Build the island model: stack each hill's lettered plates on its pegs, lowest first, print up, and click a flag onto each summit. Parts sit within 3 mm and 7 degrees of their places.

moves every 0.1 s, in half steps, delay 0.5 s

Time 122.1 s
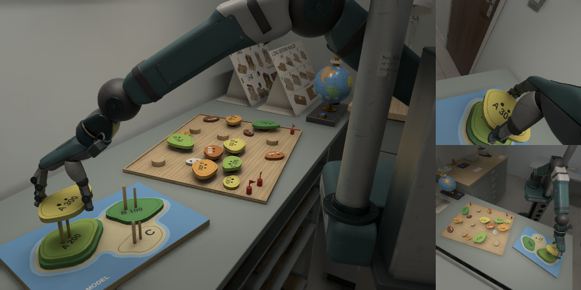C524 R429600410498600492401499514083t515498625i521597627m504594626e538507410

R491526512
R497522507499502504500
R500520502
R500516500
R500510500
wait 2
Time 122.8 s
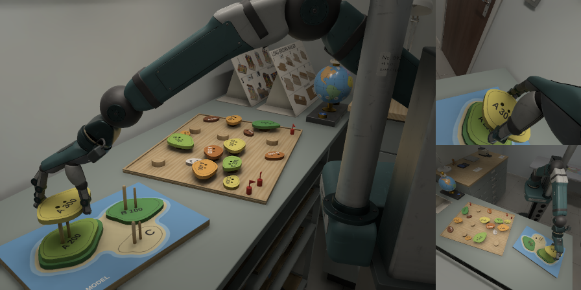C524 R427603412494599491402495517083t515498625i521597627m504594626e536509411

hold
hold
Rt500515501
R500498502
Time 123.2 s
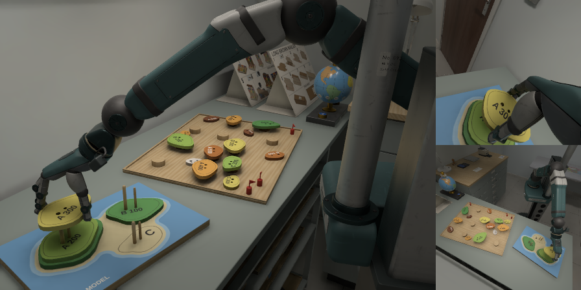C524 R427607412493599491402495517083t515498625i521597627m504594626e535511411

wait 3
R500510502
R502520501
R502532500
R500540500
R502550500
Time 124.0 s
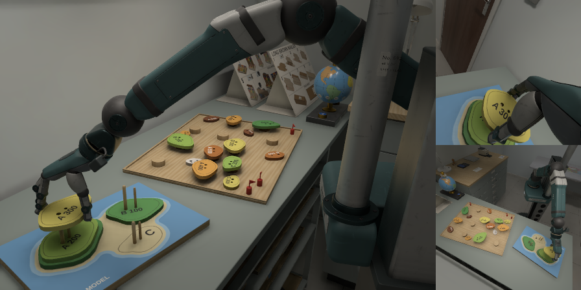C524 R427607412493599491402494517083t515498625i521597627m504594626e535511411

R502550501
R502532501
hold
hold
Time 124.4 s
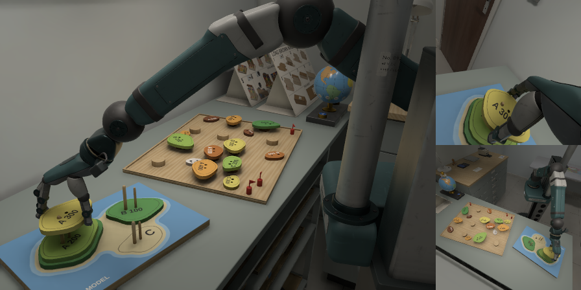C524 R427609412493599491402494517083t515498625i521597627m504594626e534512411

hold
Rt500508501i500496501m500497500
Rt499500500i500501500m500500501
Rt500498500i500502499m500502500
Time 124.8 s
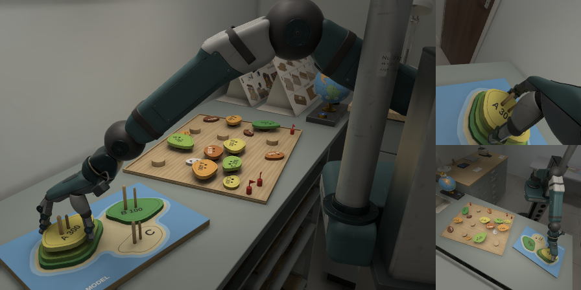C524 R427619412493599491402495517083t515498625i521597627m504594626e531517412

R500500500t500496500i500504499m500504500
Rt500496499i500504498m500504499
Rm500503500
Rt500497500m500506500
Rt500497499i500503499m500506500
Ri500504499
Rt500498499i500505498
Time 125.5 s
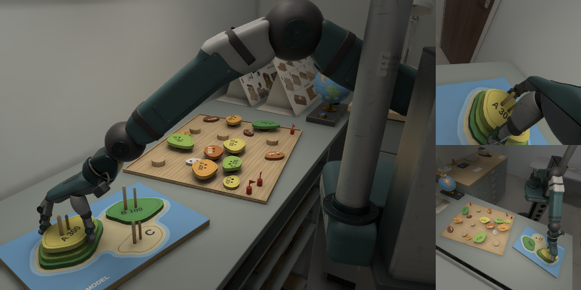C524 R427619412493599491402494517088t515495625i521599626m504596626e531517412

R502482500
R500452500t500499500i500503499
R502426510500502500500i500504499
R505418530500504500500
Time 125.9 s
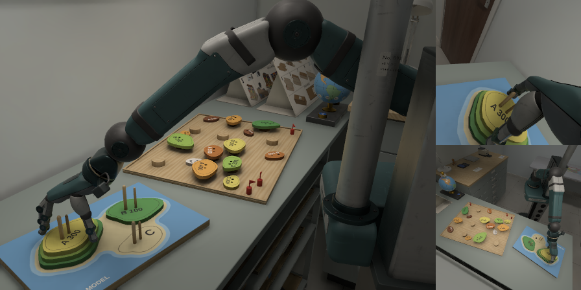C524 R427620412493599491402495517095t515491624i521599626m504603626e531517412

R510434561500510502500
R517466599501516506500
R521490627502520508500
R523498636504520507500
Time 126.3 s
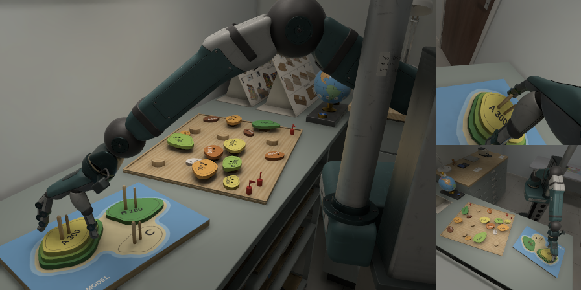C524 R427616412493599491402494517096t515489623i521600626m504605626e533515412

R524498638503520505500
R524500638503522505500
R524500640504522507500
R524500640504520507500
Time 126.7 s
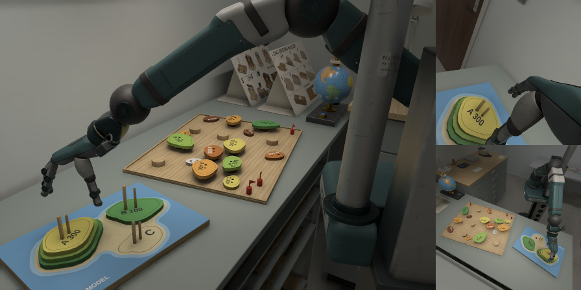C524 R429603424490599492403493524096t515489623i521604625m504605626e538508416

R528498637506520507500
R534498638505520505500
R545500633505520505500
R557498631506522507500
